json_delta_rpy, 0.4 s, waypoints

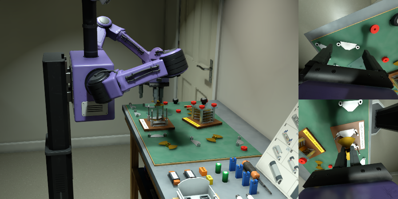R 363 9 142, 0 0 -100, -100 3 0, 15. L 395 297 71, 0 0 -100, 85 -52 0, 94. Base. Camera -81 -1603 673, 23 93 -30, 97 -24 2

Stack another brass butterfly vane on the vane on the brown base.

{"right": {"position": {"x": -0.5, "y": -0.2, "z": -44.0}, "grip": 0.08}, "left": {"position": {"x": 0.0, "y": 0.1, "z": -0.1}}}
